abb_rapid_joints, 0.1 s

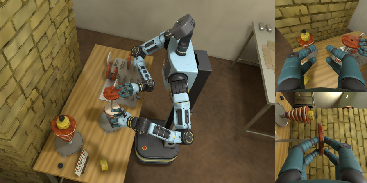R joints 54 3 -102 108 -41 -90 90, 422 143 356, 95 32 4, -4 0 100, 7, tips 19 -11 130, 19 12 131, -19 11 131, -19 -11 130. L joints -19 51 49 120 97 -73 60, 451 387 440, 72 -49 -48, -57 -83 0, 26, tips 19 21 131, 19 -21 131, -19 -21 131, -19 21 131. Torso joints 851. Base. Camera 421 1056 1531, -8 -61 -78, -99 0 10
T_ROB_R: MoveAbsJ [54.1,3.3,-102.0,108.3,-40.8,-90.2,89.9], vmax, fine, tool0;
T_ROB_R: g_MoveTo 6.6;
T_ROB_R: Set_thumb [18.6,-11.3,130.3];
T_ROB_R: Set_index [18.6,11.5,131.0];
T_ROB_R: Set_middle [-18.6,11.3,131.2];
T_ROB_R: Set_ring [-18.6,-11.3,130.3];
T_ROB_L: MoveAbsJ [-19.3,51.0,48.6,120.2,96.9,-72.7,60.1], vmax, fine, tool0;
T_ROB_L: g_MoveTo 25.8;
T_ROB_L: Set_thumb [18.6,20.9,131.1];
T_ROB_L: Set_index [18.6,-21.1,131.2];
T_ROB_L: Set_middle [-18.6,-20.9,130.8];
T_ROB_L: Set_ring [-18.6,21.0,130.8];
Set_torso [851.2];
Set_base [0.0,0.0,0.0];

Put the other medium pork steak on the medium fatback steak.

T_ROB_R: MoveAbsJ [53.5,3.2,-104.1,106.2,-45.4,-90.3,92.9], vmax, fine, tool0;
T_ROB_R: g_MoveTo 0.0;
T_ROB_R: Set_thumb [18.7,-1.3,126.3];
T_ROB_R: Set_index [18.6,-7.6,121.6];
T_ROB_R: Set_middle [-18.6,-8.2,121.5];
T_ROB_R: Set_ring [-18.6,7.3,120.9];
T_ROB_L: g_MoveTo 25.6;
T_ROB_L: Set_thumb [18.6,21.4,131.2];
T_ROB_L: Set_index [18.6,-20.6,130.7];
T_ROB_L: Set_middle [-18.6,-21.2,130.7];
T_ROB_L: Set_ring [-18.6,21.2,130.8];
Set_base [0.0,-0.1,0.0];
